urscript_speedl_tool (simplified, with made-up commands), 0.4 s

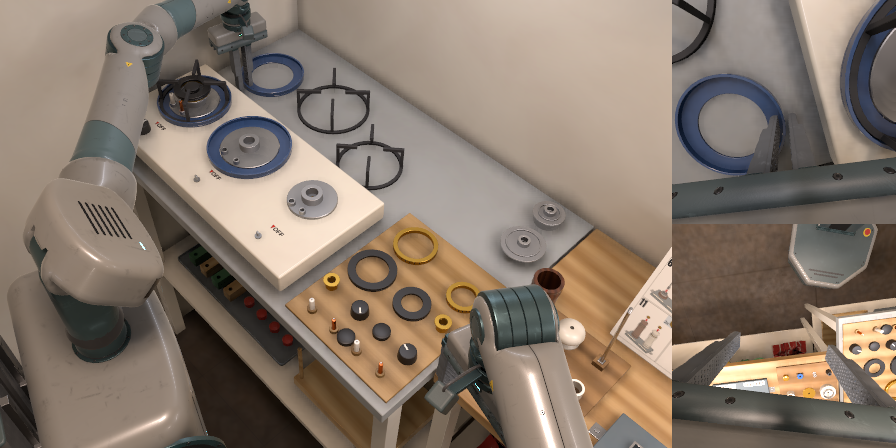R 174 861 378, 0 100 0, -44 0 90, 128. L -227 1118 1398, 0 100 0, -84 0 -54, 14. Base. Camera 1135, 0 77 64, 100 0 0

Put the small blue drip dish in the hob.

right: speedl(in_tool([0.000, 0.000, 0.000, 0.00, 0.00, 0.00]), a=5)
right: rq_move(0)
left: speedl(in_tool([0.001, 0.001, -0.033, 0.00, 0.00, 0.00]), a=5)
left: rq_move(255)
set_base([0.000, 0.000, 0.000])
